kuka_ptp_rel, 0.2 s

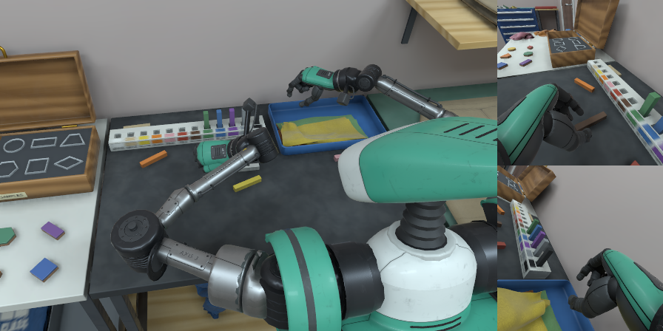R joints 103 29 -73 78 86 -37 -6, 724 29 904, 31 36 -88, 56 68 48, 17, tips 15 24 124, 15 69 126, 6 43 74, -10 40 66, -21 39 59. L joints 94 61 -71 124 31 -115 145, 582 306 855, 61 7 -79, -1 -100 -10, 14, tips 15 -26 124, 15 -67 126, 7 -43 74, -10 -41 66, -22 -39 59. Torso joints 92. Base. Camera -183 343 1593, 69 -13 -72, -18 -98 1

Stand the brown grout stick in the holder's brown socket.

R: PTP_REL {A1 0.16, A2 0.06, A3 0.05, A4 0.11, A5 -0.03, A6 -0.10, A7 0.12}
L: PTP_REL {A1 6.05, A2 0.29, A3 -6.58, A4 -0.88, A5 4.81, A6 -0.55, A7 7.70}
L: GRIP(13.6)
SET_torso({t1 -0.8})
